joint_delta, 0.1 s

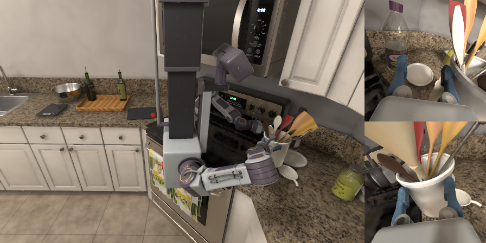R joints 130 26 50 119 -4 38 -54, 464 19 201, 75 64 -14, 65 -76 -1, 72. L joints 130 45 40 116 -5 46 -63, 542 168 199, 97 -21 -6, -22 -98 -2, 69. Torso joints 454. Base. Camera -47 -766 794, 6 87 -50, 100 -6 1

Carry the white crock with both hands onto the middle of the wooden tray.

R496496500485485482485500 L498495505496494495503503 B449507511
